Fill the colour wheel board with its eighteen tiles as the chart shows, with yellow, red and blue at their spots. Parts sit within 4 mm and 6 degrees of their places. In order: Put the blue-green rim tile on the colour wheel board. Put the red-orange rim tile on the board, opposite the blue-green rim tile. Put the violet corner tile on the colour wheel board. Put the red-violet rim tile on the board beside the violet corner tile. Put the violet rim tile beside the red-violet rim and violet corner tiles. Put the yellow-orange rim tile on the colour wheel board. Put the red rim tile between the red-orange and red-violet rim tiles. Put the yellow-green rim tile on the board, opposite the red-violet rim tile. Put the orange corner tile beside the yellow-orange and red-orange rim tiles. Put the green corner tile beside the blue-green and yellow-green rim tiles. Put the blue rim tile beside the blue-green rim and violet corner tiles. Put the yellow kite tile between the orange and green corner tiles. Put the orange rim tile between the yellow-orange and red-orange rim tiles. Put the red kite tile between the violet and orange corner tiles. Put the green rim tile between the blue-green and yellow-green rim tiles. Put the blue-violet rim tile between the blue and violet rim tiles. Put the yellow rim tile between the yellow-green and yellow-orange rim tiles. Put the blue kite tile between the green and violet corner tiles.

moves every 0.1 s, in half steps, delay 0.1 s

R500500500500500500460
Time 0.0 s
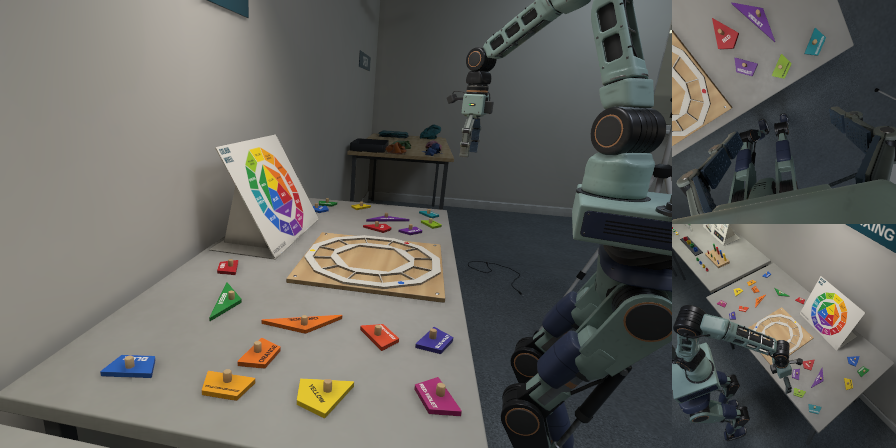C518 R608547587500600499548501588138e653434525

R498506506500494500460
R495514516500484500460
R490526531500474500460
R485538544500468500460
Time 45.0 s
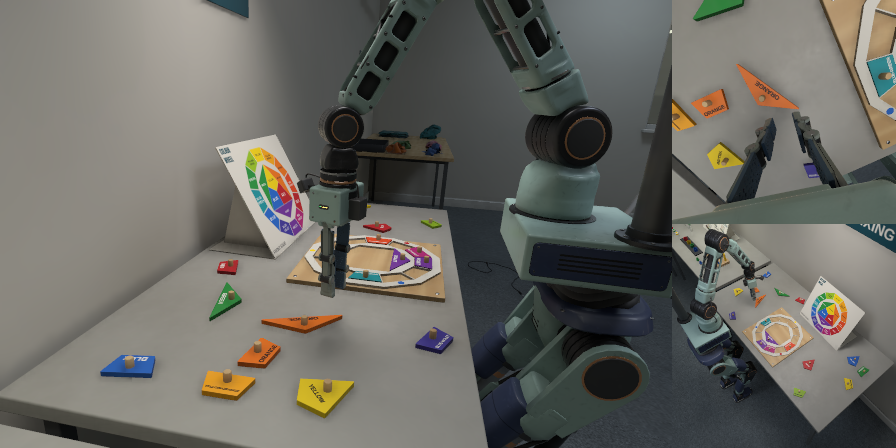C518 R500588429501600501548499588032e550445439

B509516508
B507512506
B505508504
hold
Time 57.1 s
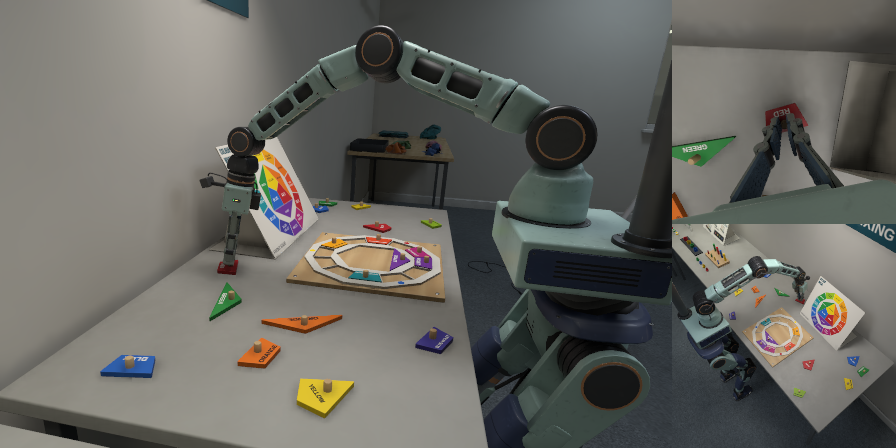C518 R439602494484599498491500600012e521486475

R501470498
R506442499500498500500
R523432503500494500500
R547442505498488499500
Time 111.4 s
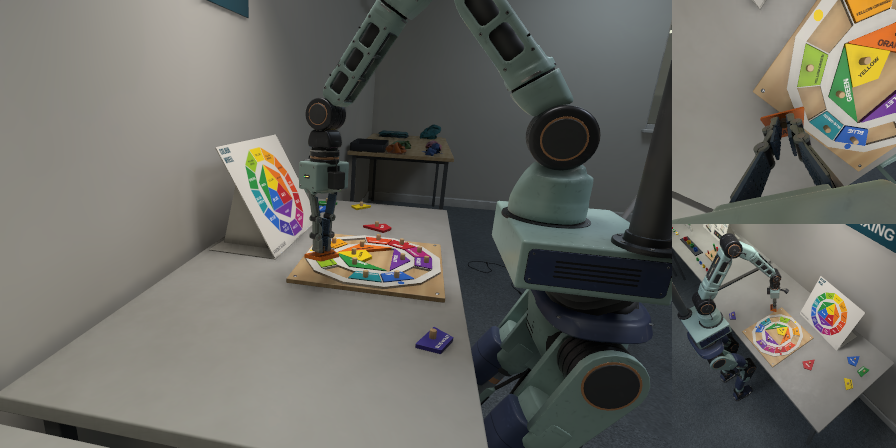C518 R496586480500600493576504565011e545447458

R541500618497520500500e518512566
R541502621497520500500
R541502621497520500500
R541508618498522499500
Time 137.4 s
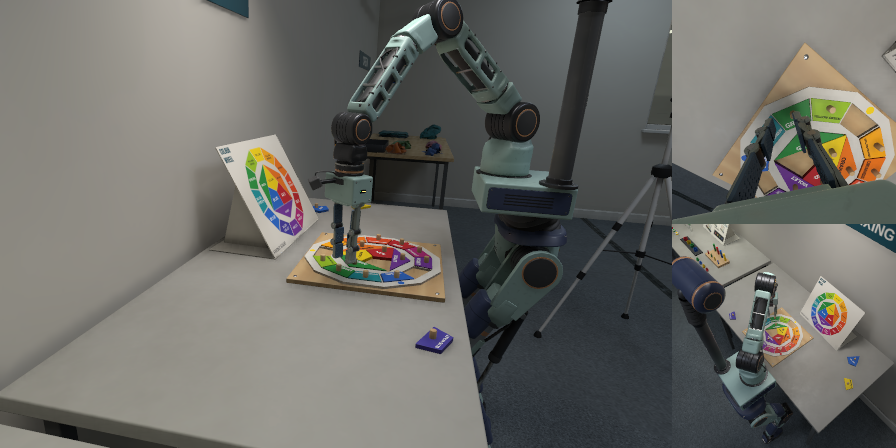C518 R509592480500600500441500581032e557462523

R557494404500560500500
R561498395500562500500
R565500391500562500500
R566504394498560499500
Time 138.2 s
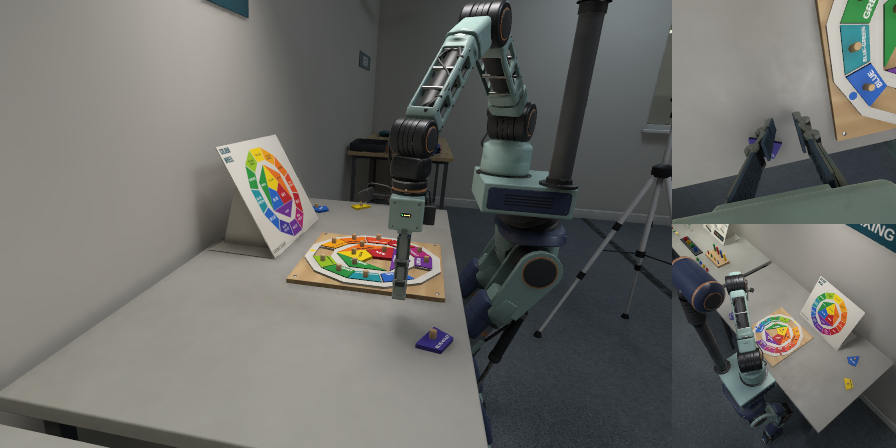C518 R536592436500600501527499596032e576467493

R542512426497554500500
R535510441497544500500
R523508462499528502500
R512506479500514500500
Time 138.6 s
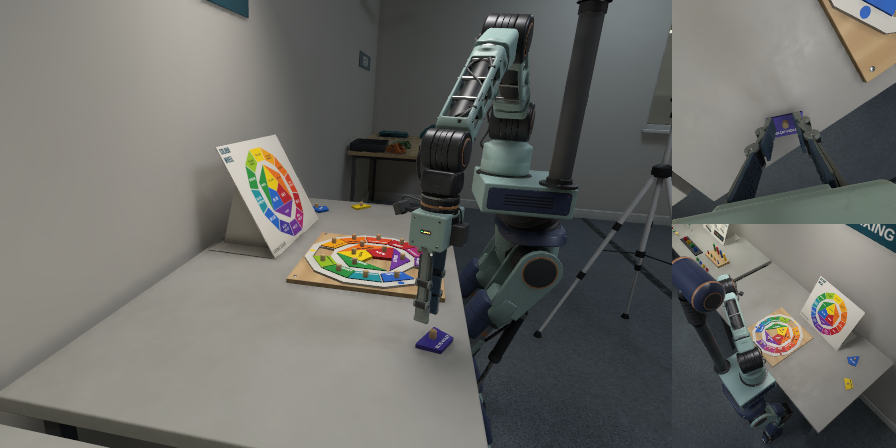C518 R544595422500600500558500581032e584474482

R505504491
hold
R500500500
hold
R500502500
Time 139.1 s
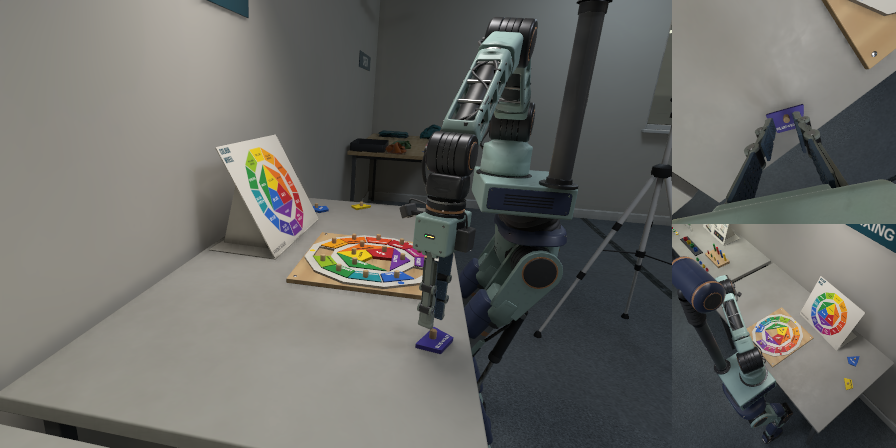C518 R545596419500600500563500578032e585476480

R504514501
R510528500500498500500
R510534500
R506528499500498500468
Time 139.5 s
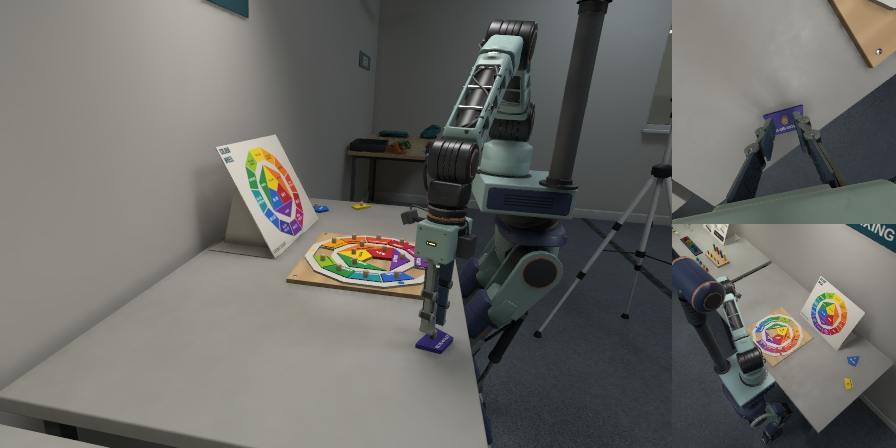C518 R547600419500600500562500578032e585478479

R503516500
hold
R500500500
hold
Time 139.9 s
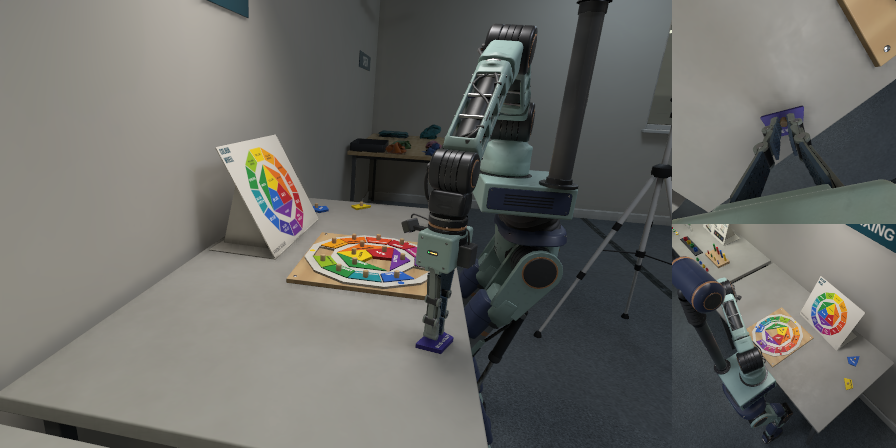C518 R547603419500600500562499579013e585480478

hold
R500496500
R500470500
R500444503499498502500
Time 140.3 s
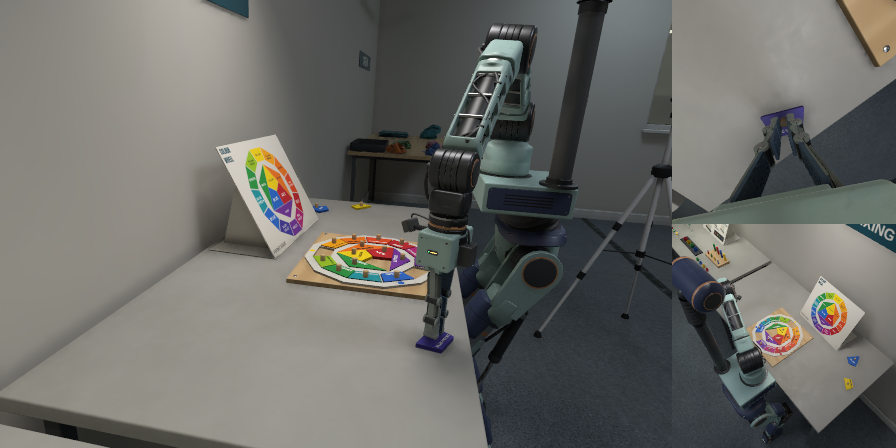C518 R547602419500600500562500579011e585479478

R501438511500482500500
R501446521498462499500
R500462531498448499500
R503478541500440497500
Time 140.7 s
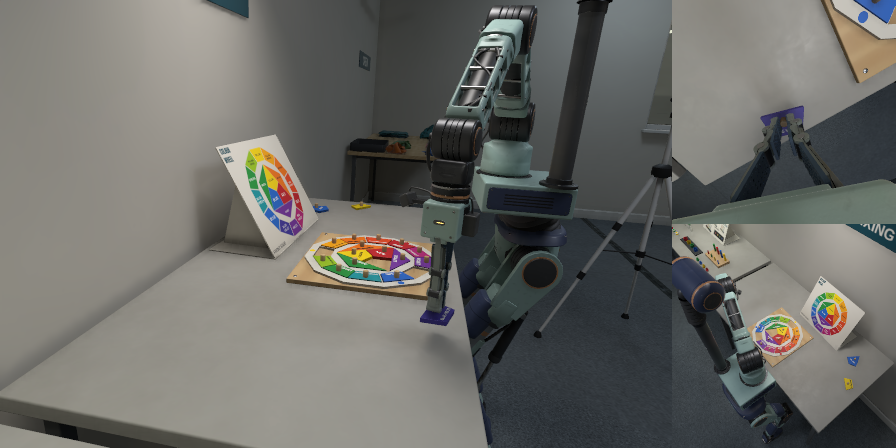C518 R547589422500600499545501589011e586470484

R505492545500438497500
R504498552500436497500
R504500555500436497500
R504500552500436497500
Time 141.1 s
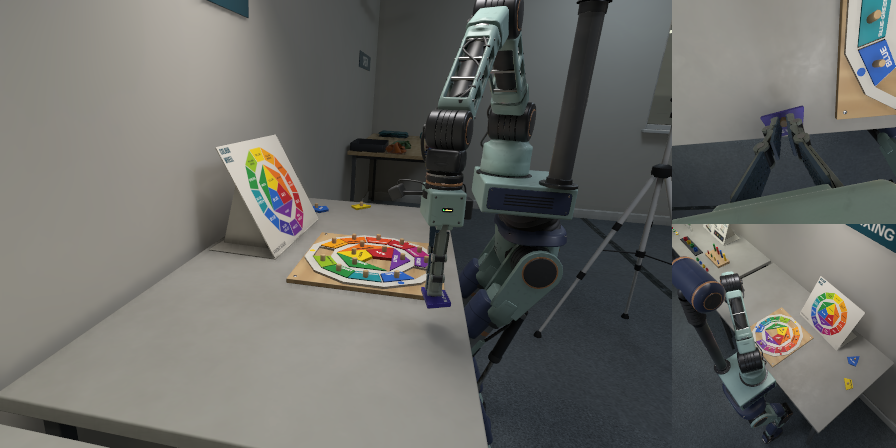C518 R548588433502600498500502600011e582463492

R504500552500434497500
R504500555500434497500
R504500555501436496500
R503500554503436497500
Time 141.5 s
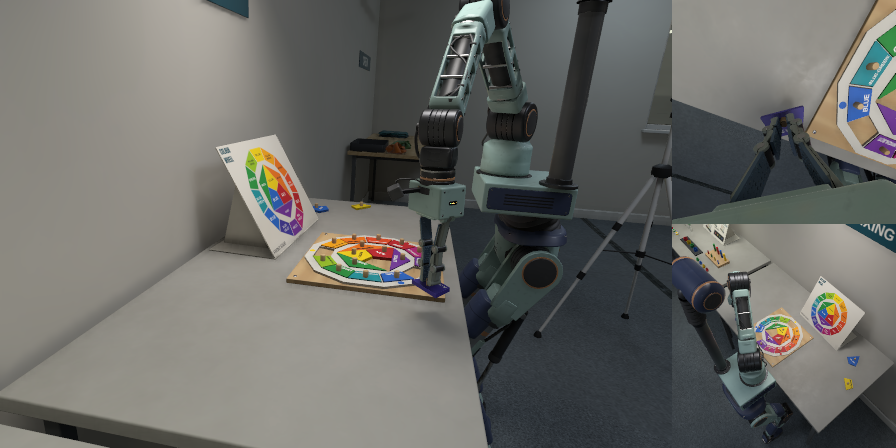C518 R549588443504600499458503591011e577458501

R504502552503436497500
R506502553503436497500
R506502553503436497500
R506504553503436497500
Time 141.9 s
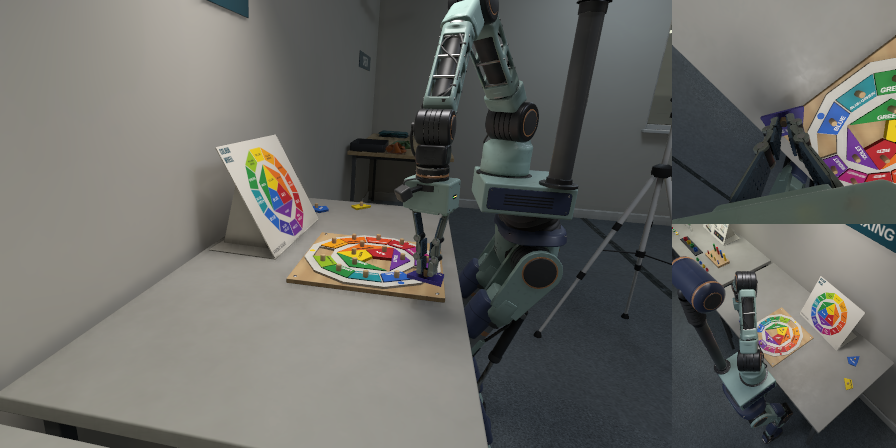C518 R550588455506600502421504561011e573455509

R504506552503436497500
R504506552503436497500
R506506553504436498500
R506506553504436498500
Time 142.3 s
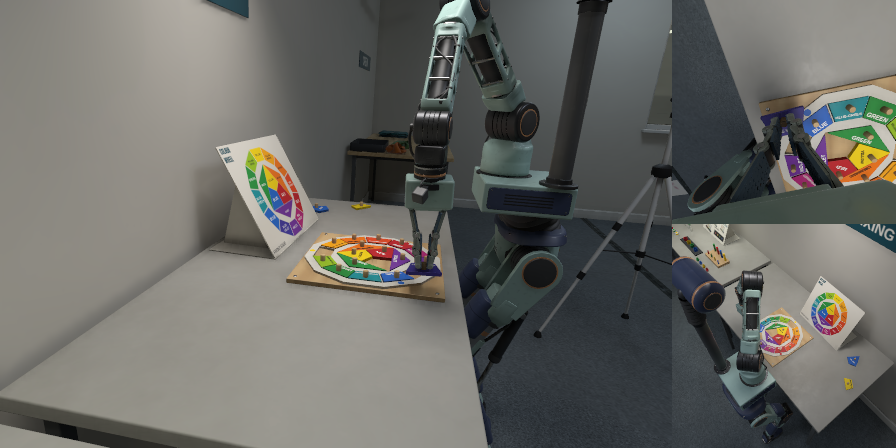C518 R551589468506600507401505511011e570453516

R506506553504436498500
R506506553504436498500
R505506548503436500500
R505506545503438500500
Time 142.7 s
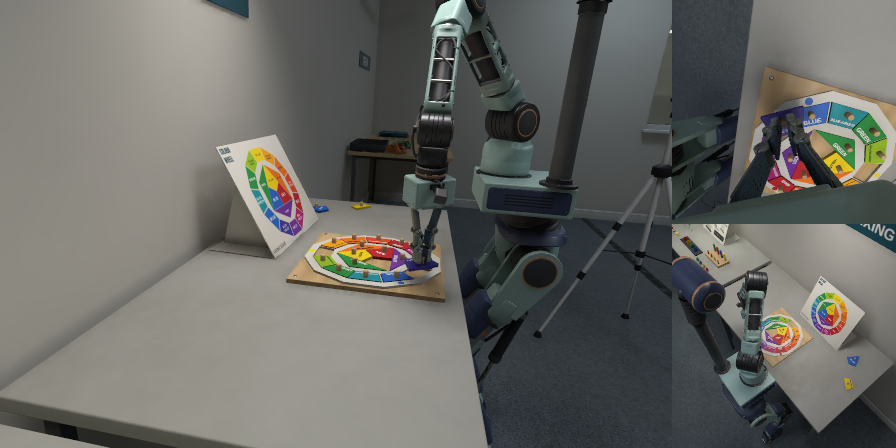C518 R553590478503599511405506469011e569451521

R505506538503444500500
R505504529503454500500
R503502518503470500500
R501502511503484500500
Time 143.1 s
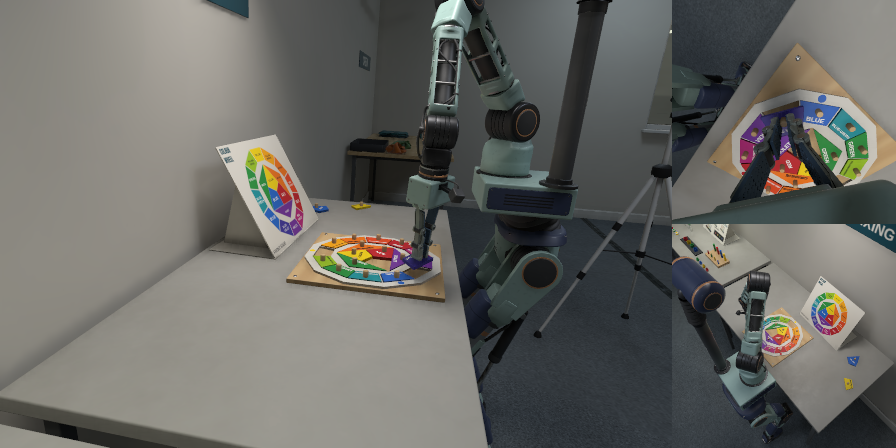C518 R554591487498599512428507431011e570449525

R499502504
hold
hold
hold
R503512503
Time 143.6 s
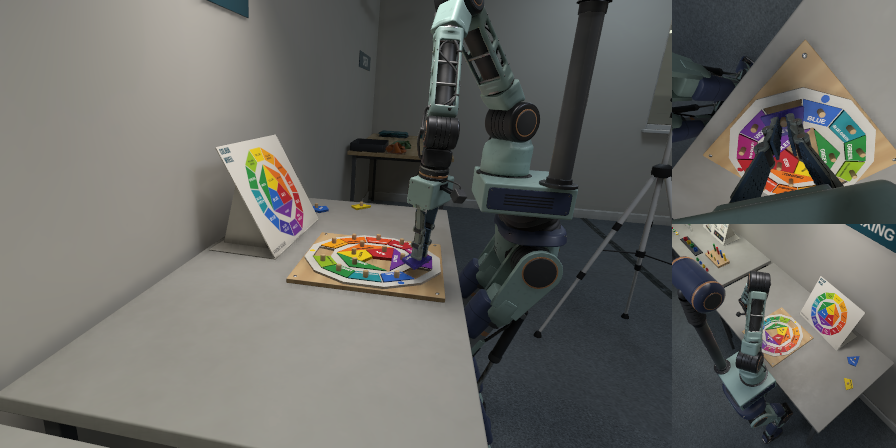C518 R554592488498599513431508428011e570449526

R505524504
R504526501
R502522501
R500516500499500502500
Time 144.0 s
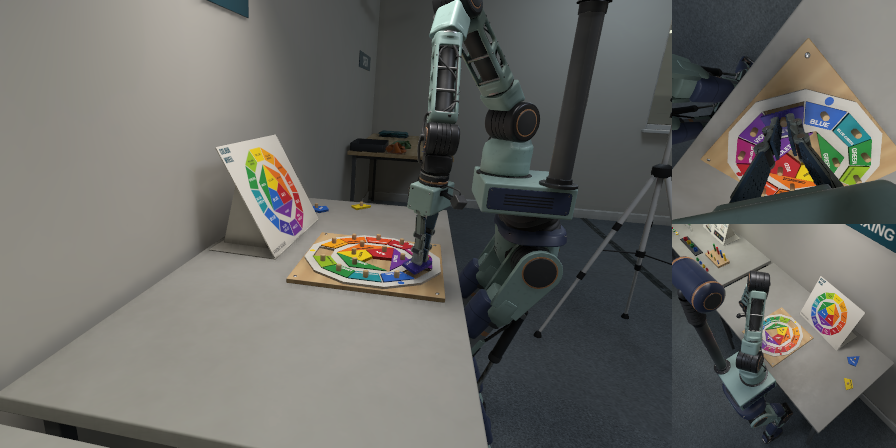C518 R554595488498599513431508428011e568451524

R500512497
R501506493498500499500
R498504490496500499500
R497504495491500498500
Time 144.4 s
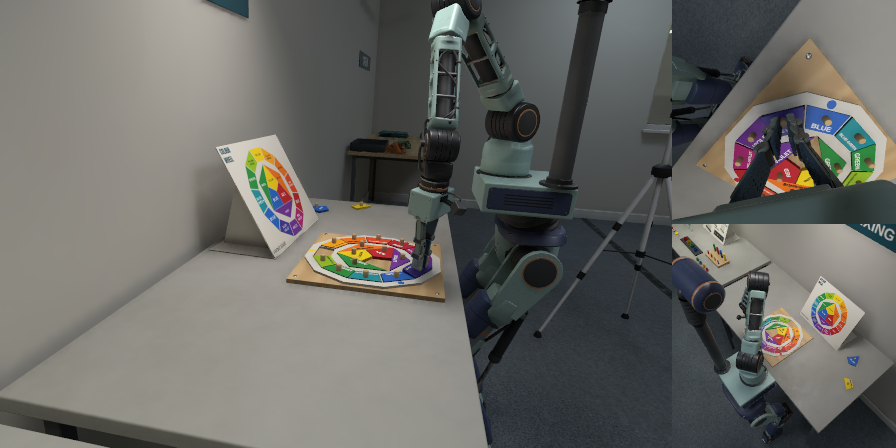C518 R554598488497599513431507428011e567453522

R500506500484500497500
R499508502483500496500
R500508503487500497521
R500504503494500498500
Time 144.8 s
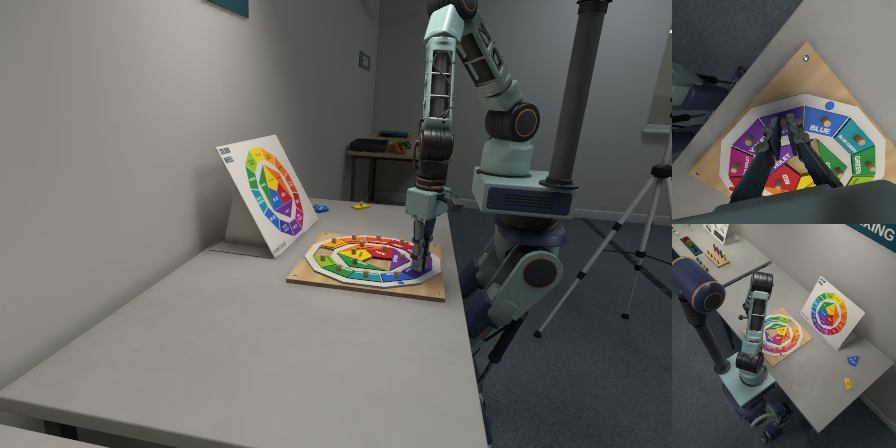C518 R554599488499600503431502427011e566452527

R500500500
R500496500
hold
hold
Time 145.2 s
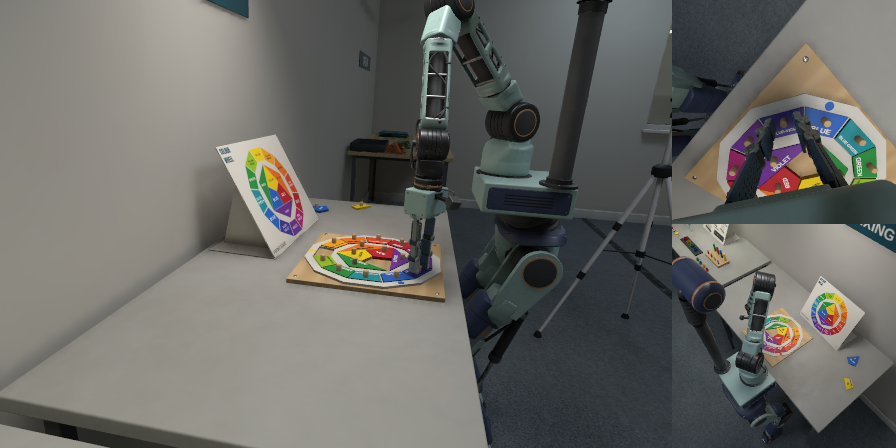C518 R554599488500600500432500427033e565452529

hold
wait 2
R499478502
R499458507
R498454524499506502500
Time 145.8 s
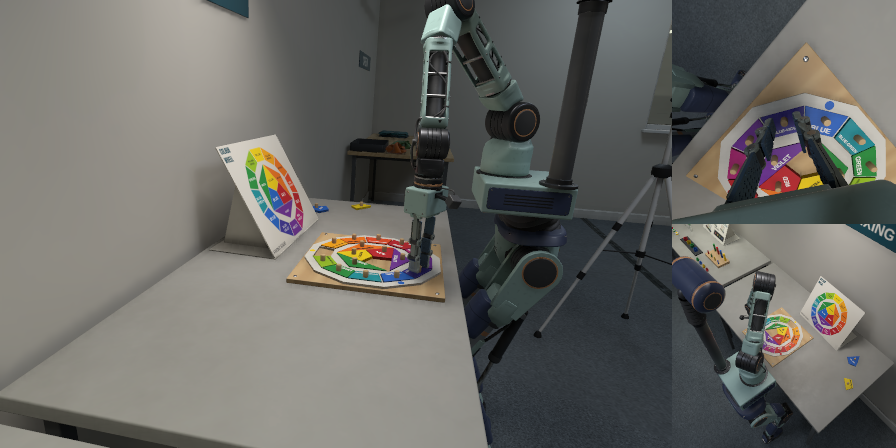C518 R554598488500600501432501427032e566451530

R495462545500512500500
R491474572498516499500
R487484595498518499500
R485492617501520498500
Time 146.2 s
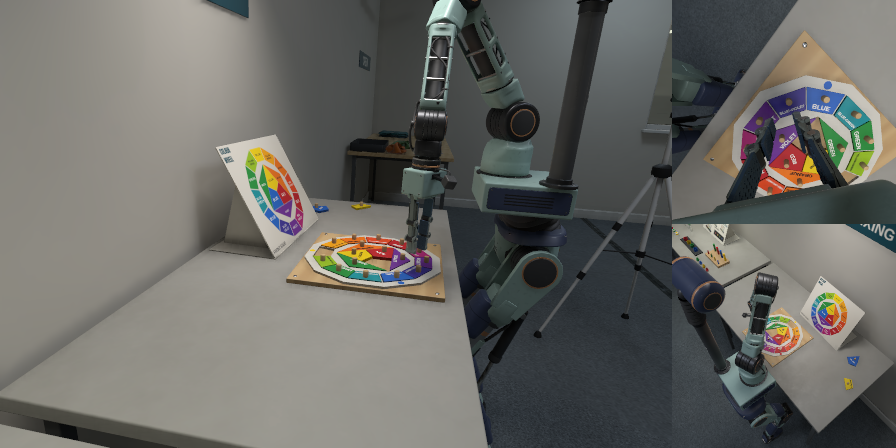C518 R553590495500600500427500431033e572444540

R483498625501520498500
R484500631501520498500
R484500628502520501500
R484500631502520501500
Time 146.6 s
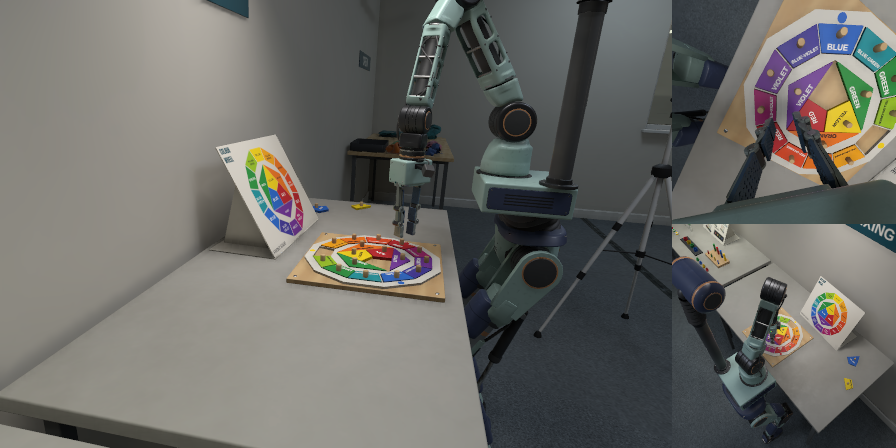C518 R549588523500600499417500444033e577440555

R484500628503518500500
R484500631503520500500
R484500628503520500500
R482500627503520500500
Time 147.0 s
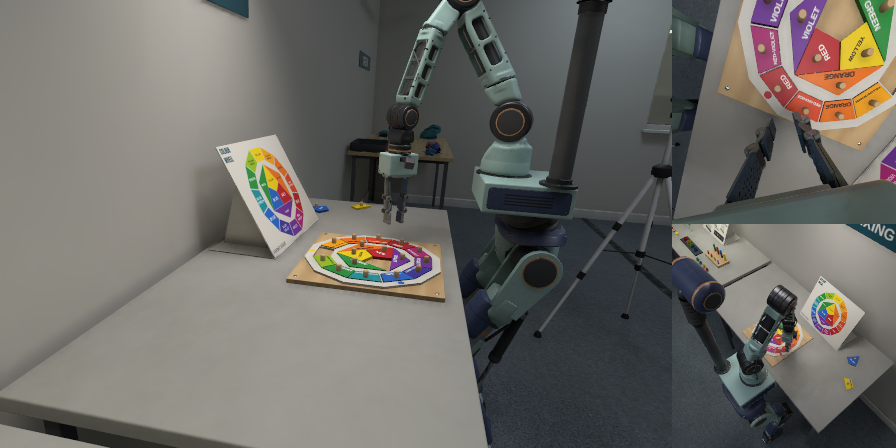C518 R546588552500600499410500457033e582439569

R482500627502520501500
R485500630500520500500
R485498630503520500500
R484498631503520500500
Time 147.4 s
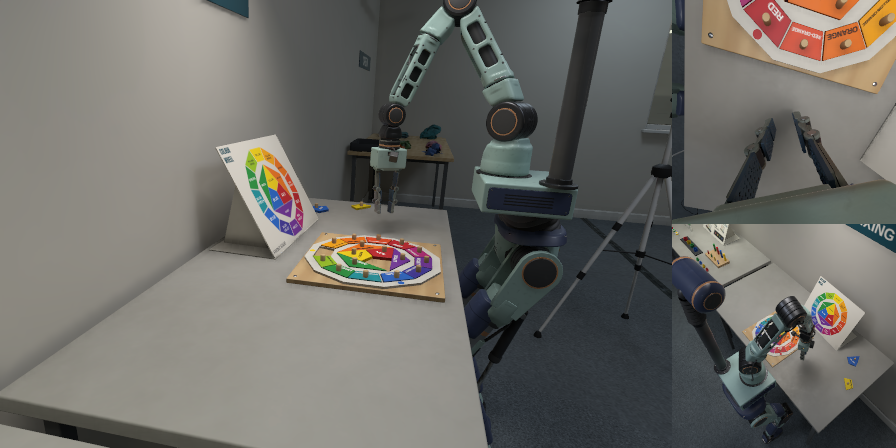C518 R542588579500600499404500471033e586442584

R482500627503520500500
R484500628502520501500
R482502630502520501500
R484510631502520501500
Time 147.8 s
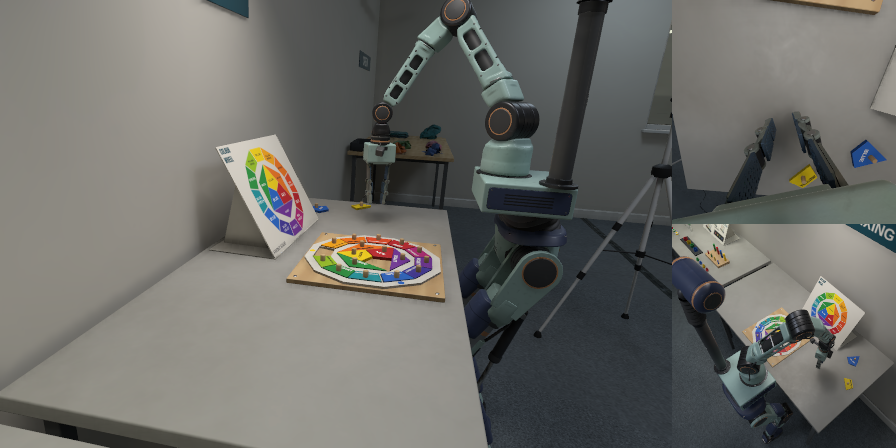C518 R539588608500600499401500486033e590447597

R484518628503520500500
R484522618503520500500
R486522607502520501500
R488520585502516501500
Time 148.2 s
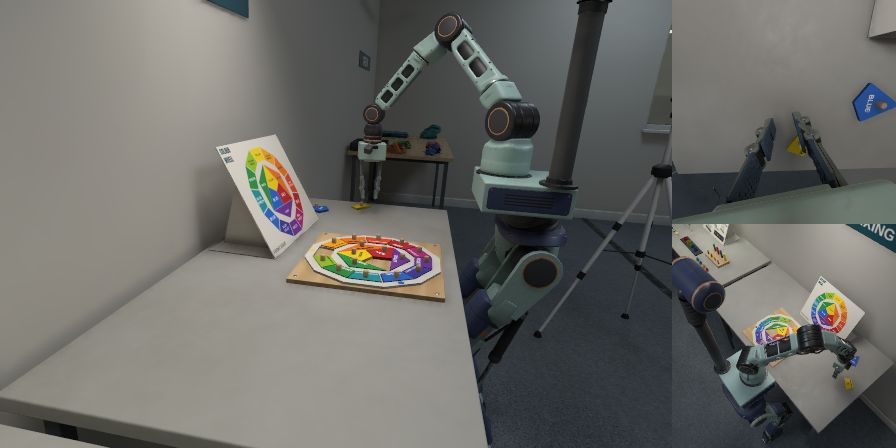C518 R536591632500600499400500499033e590457610

R490516569503514500500
R492512545503510500500
R494508526
R498504512
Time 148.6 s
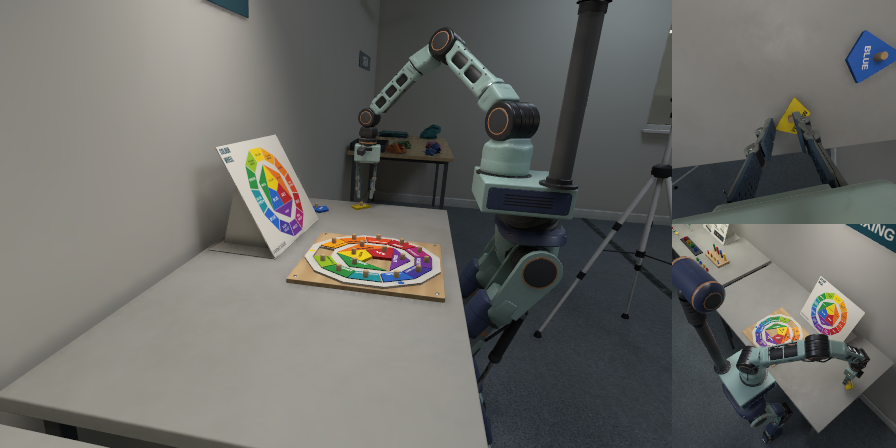C518 R533595650501600499401501512033e588466617

R500500503502500501500
hold
R498500499
hold
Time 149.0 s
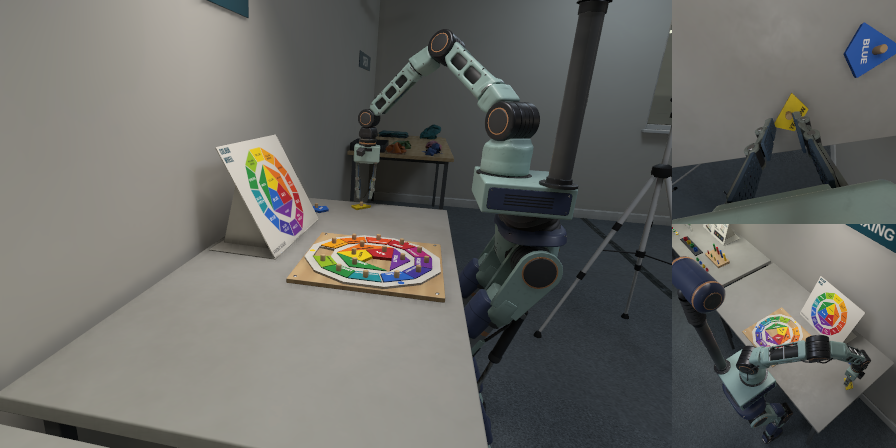C518 R533596652500600500401500512033e588466617

R493506499
R489512501500498500500
R487522503
R490528502
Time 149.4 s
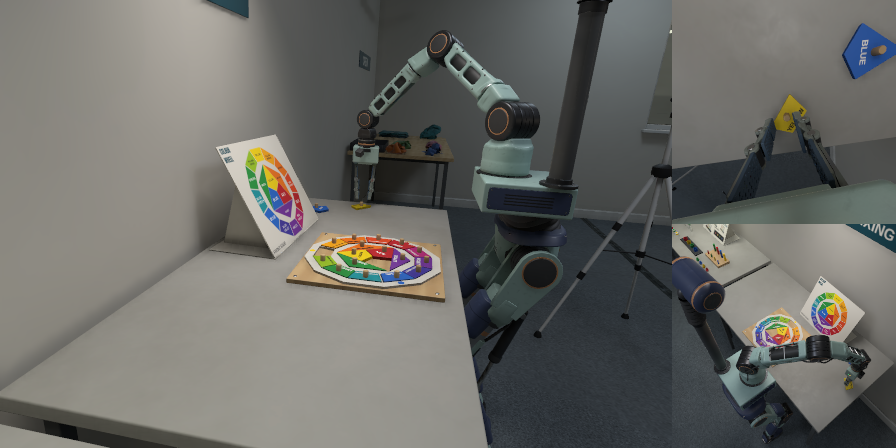C518 R532596652500600500401500512033e587468617

R494528501
R497524500502500501468
R500514500
R500504500
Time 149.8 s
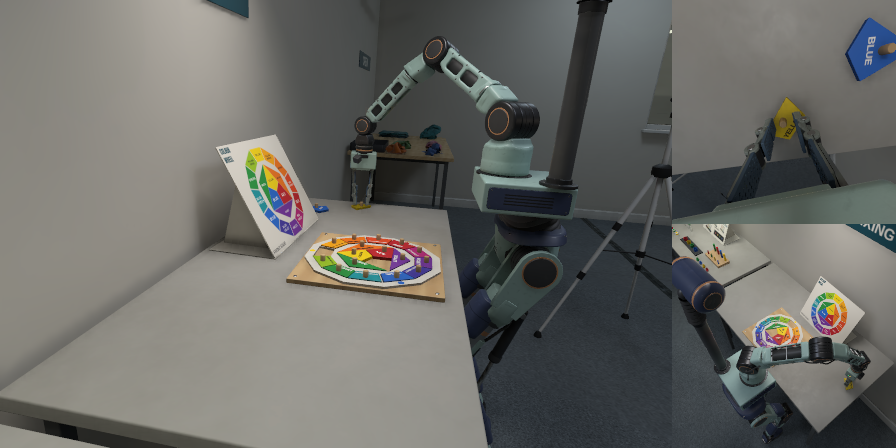C518 R530602652500600500401500511033e585472619

hold
hold
hold
R500494500
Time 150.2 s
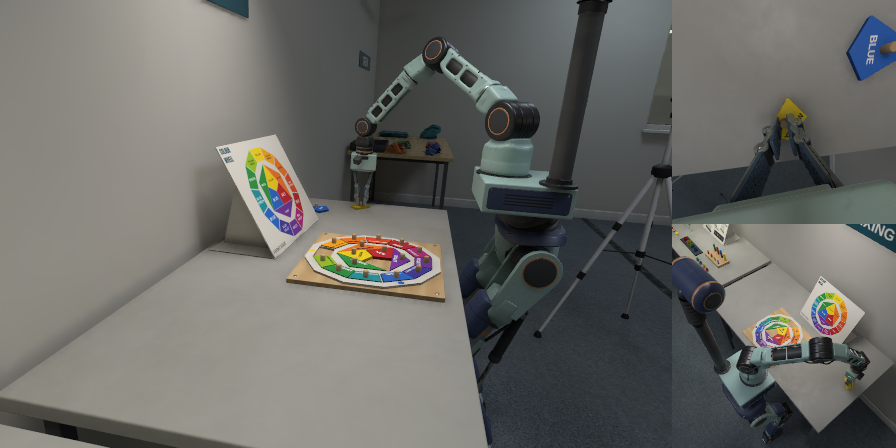C518 R530603652500600500401500511012e585472619

R500466497
R499438494500502500500
R495428478500518500500
R490440456499536502500
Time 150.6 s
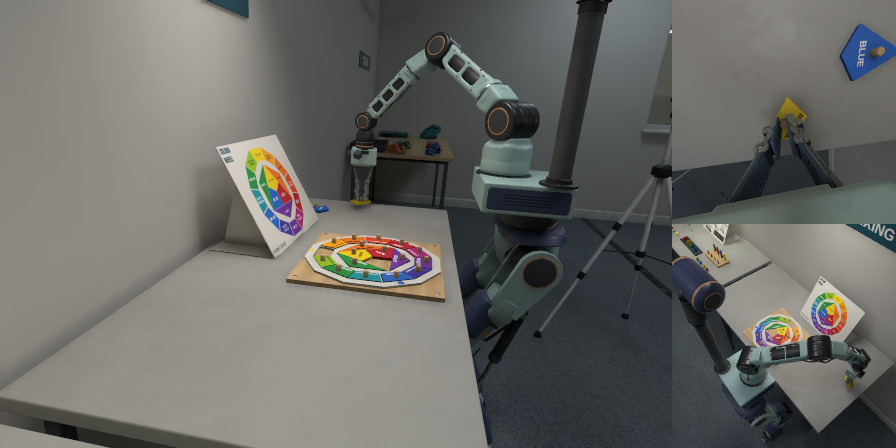C518 R530596652499600501401499512012e586467617

R481458428499548502500
R477476407500558503500
R471490389502560501500
R469496377502562501500
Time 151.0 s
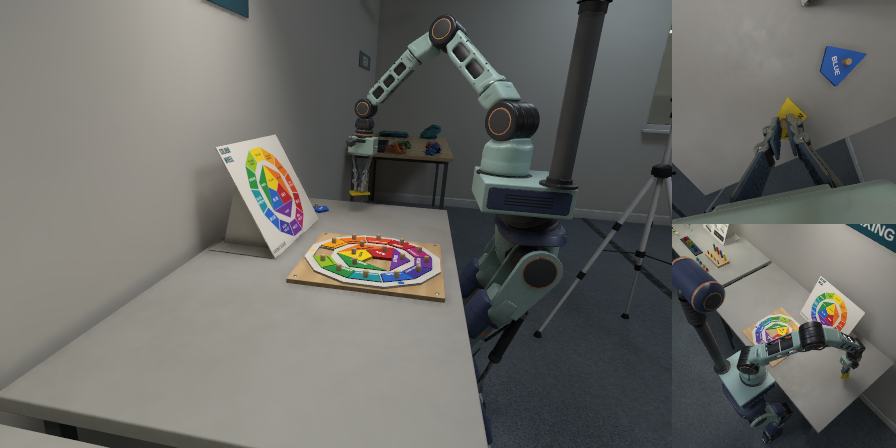C518 R527587640498600501408498539012e584456605

R467498373502562501500
R467500375502562501500
R467500375502562501500
R465500371502562501500
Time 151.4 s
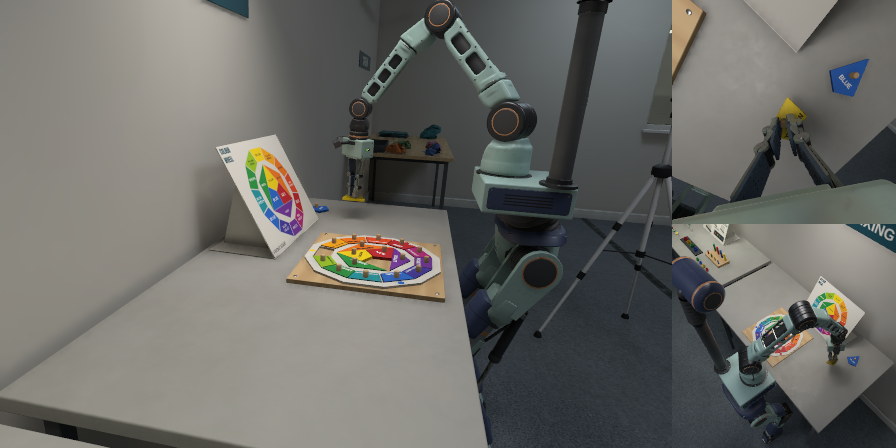C518 R520586611498600504440495580012e575450587

R467500373502562501500
R468500374502562501500
R468500374502562501500
R466500370503564500500
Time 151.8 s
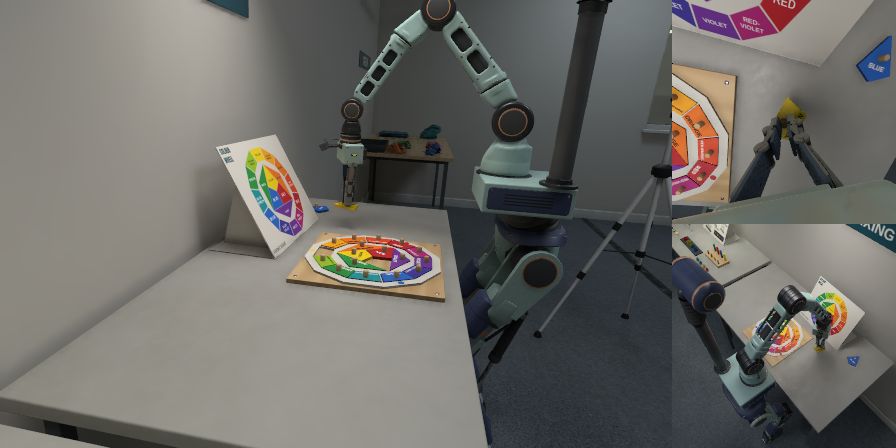C518 R513586583500600507483493598012e568448567

R466500370501562498500
R465500374501562498500
R467508378501562498500
R469514377503560500500
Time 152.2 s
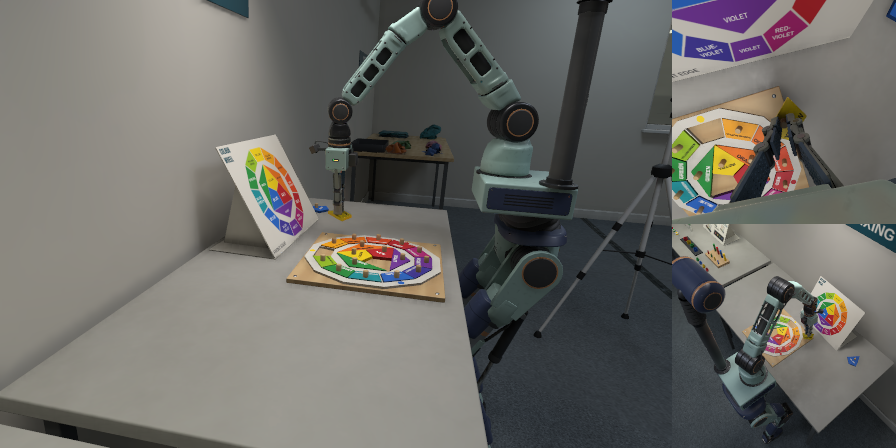C518 R506586558504600508524491597012e562451548

R469518382503562500500
R473516396501560498500
R478516416498554499500
R480514432500546500500
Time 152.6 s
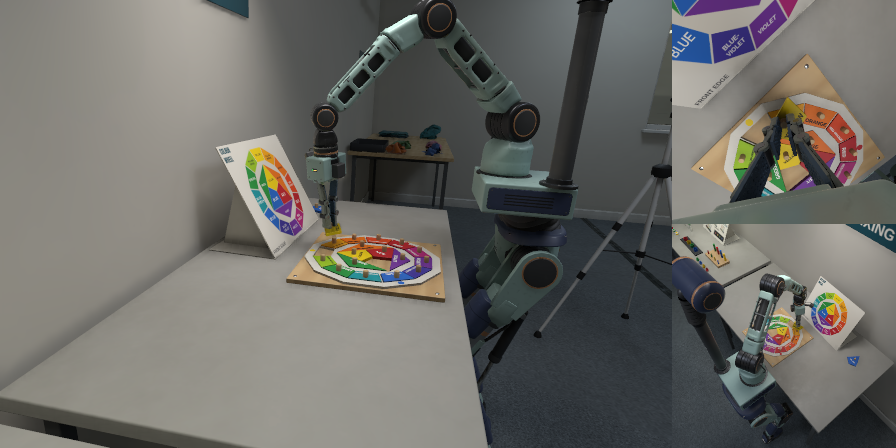C518 R499589530510599507568488572012e556460532

R487510456500530500500
R495506475500514500500
R498502490499506502500
hold
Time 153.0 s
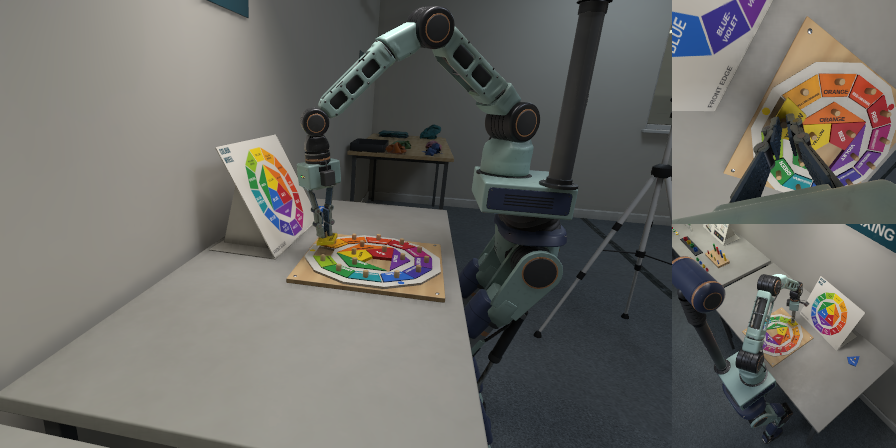C518 R496592520512599505583487553012e554465526

hold
R500500500
R500502500
R498516499501502498500
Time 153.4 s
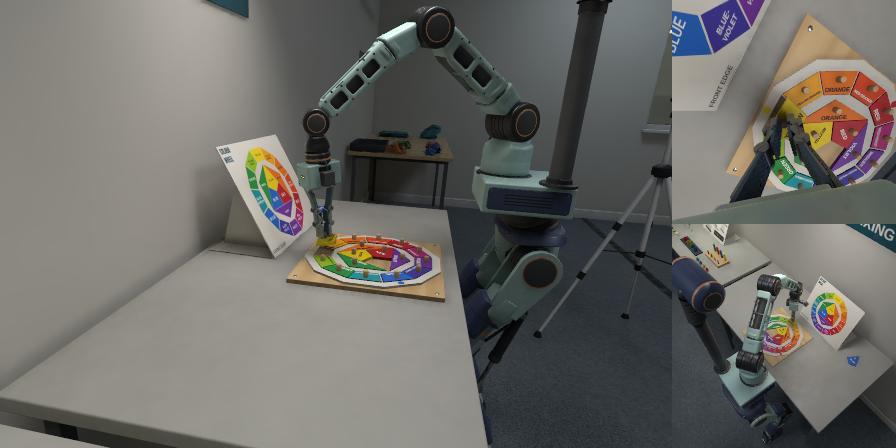C518 R496592519512599505584488553012e554465526

R494530498
R494532498
R497524500500500500500
R500516500
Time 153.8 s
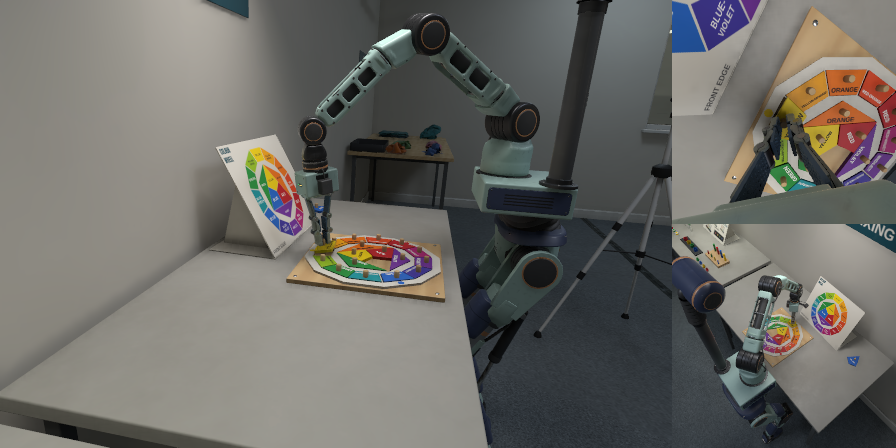C518 R495597519513599505584487552012e551469525

R498510499
R495506496
R492504494497500503500
R497506495495500509500
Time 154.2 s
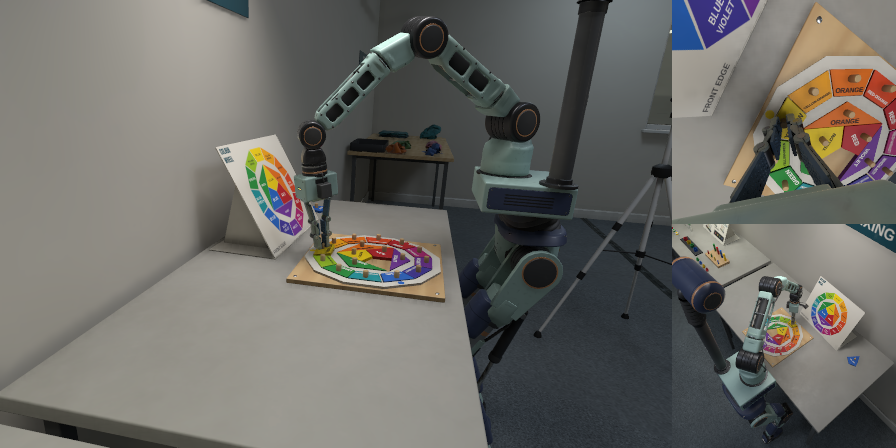C518 R494599519512599505585487552012e550470524

R501506498493500515500
R503508500495500516500
R503508503496500512520
R503504503
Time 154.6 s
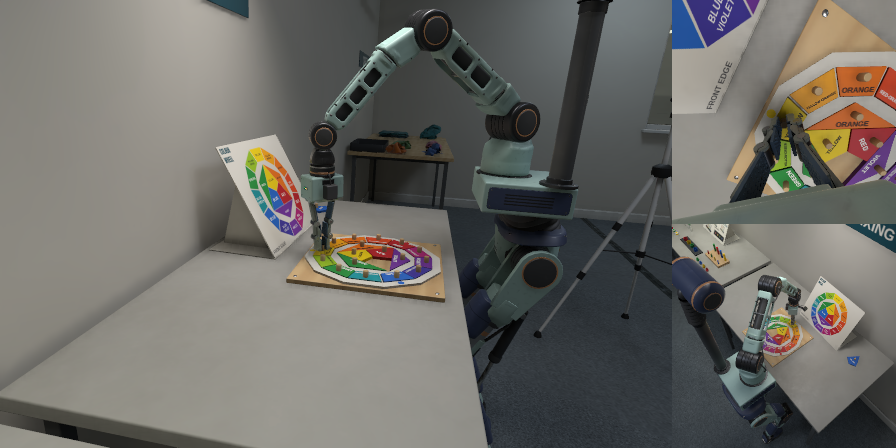C518 R495600518502600501585498552012e553466526

R502500501500500500500
R500496500
hold
hold
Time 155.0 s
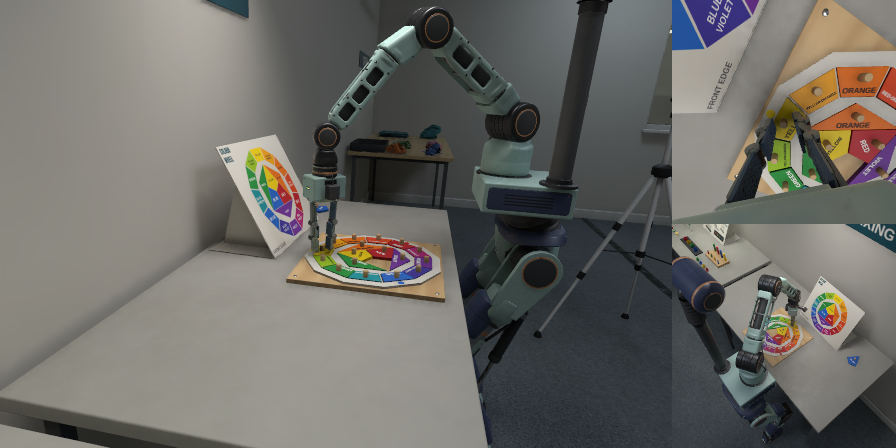C518 R495600518500600500585500552032e553465527

hold
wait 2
R500478503
R501458506500498500500
R500452523500488500500
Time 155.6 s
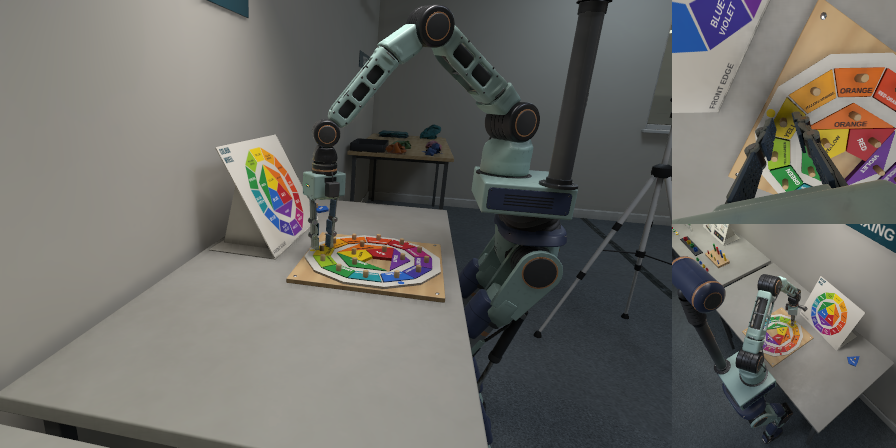C518 R495597519500600500585500552032e554464527

R498462547500476500500
R499474574500468500500
R499484597500462500500
R501494614501460498500
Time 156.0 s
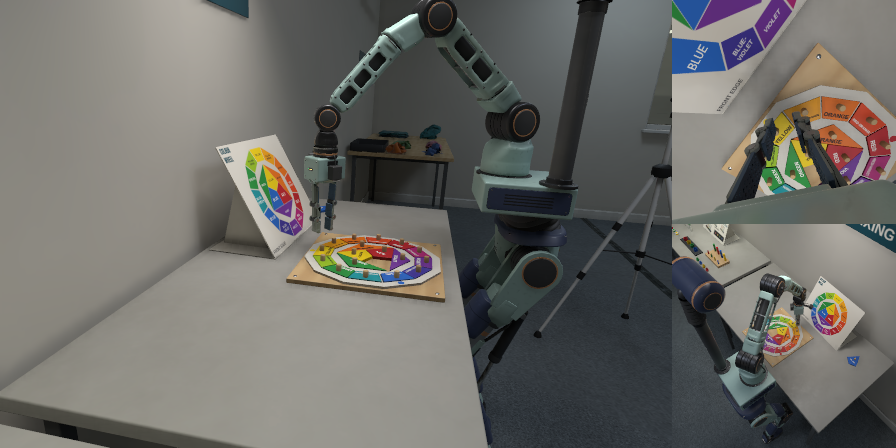C518 R495590531500600500574500568032e557458534

R502498625501458498500
R504500629500458500500
R505500630500458500500
R505500627500460500500
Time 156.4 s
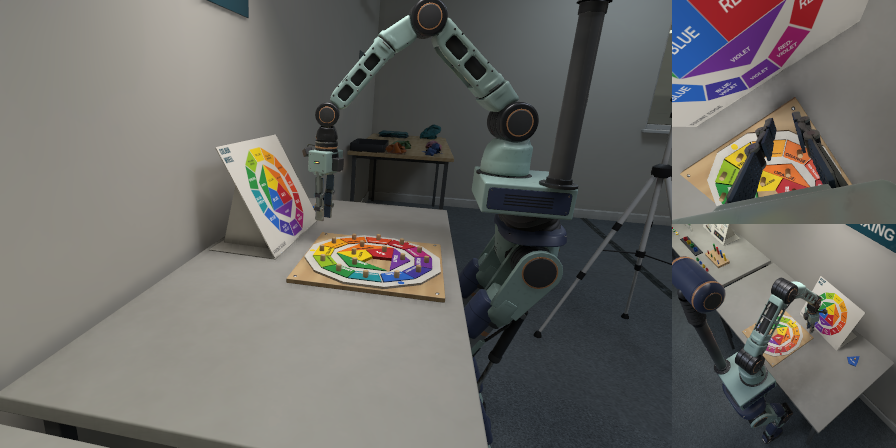C518 R495589558500600500549500587032e557456551

R505500627501460498500
R504500629501460498500
R501500629500460500500
R498502630500458500500
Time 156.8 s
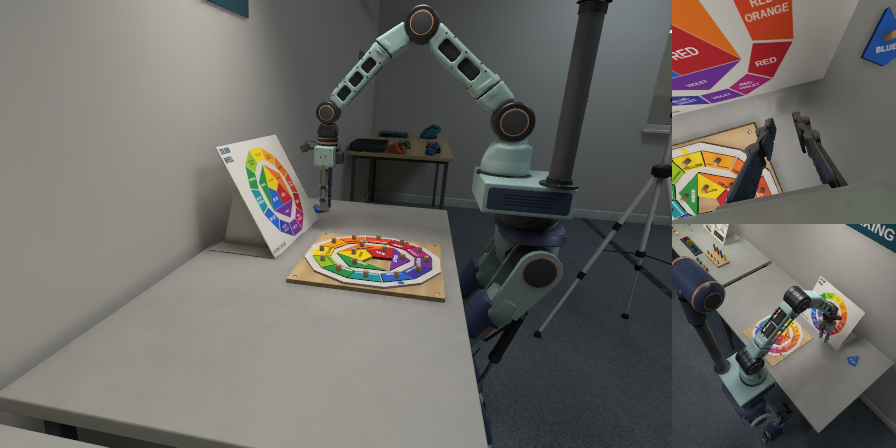C518 R496589586500600500520500598032e558458569

R495502630500458500500e509530584
R488508626502460501500e506540582
R484514631502458501500
R480518617500458500500
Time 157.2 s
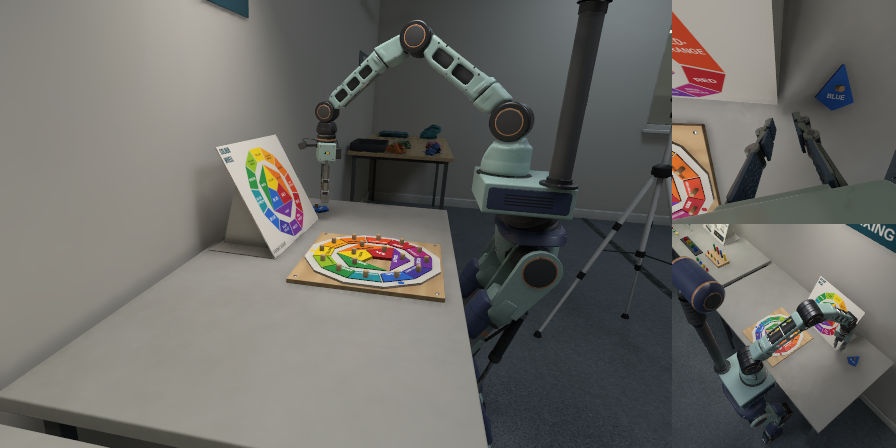C518 R495590611500600500493500600032e559464587

R477518605502460501500
R478516585502464501500
R481514565502470501500
R484510541502482501500
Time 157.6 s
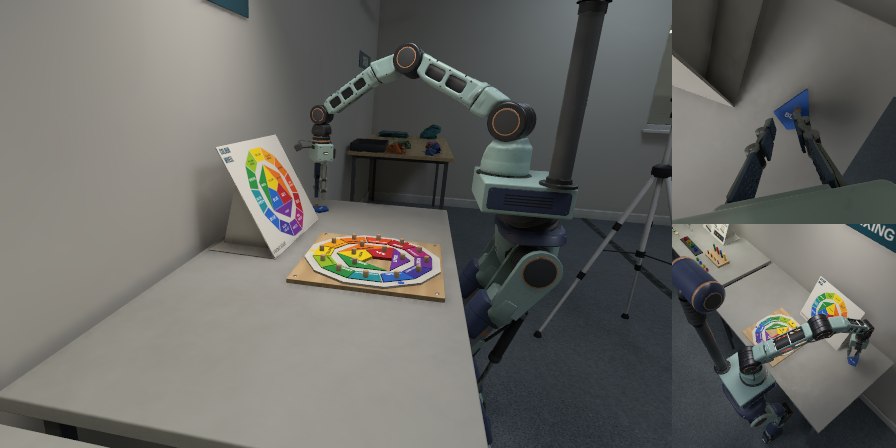C518 R490594635501600499461501592032e558478601

R491506527502492501500
R494502511502496501500
R499502502
hold
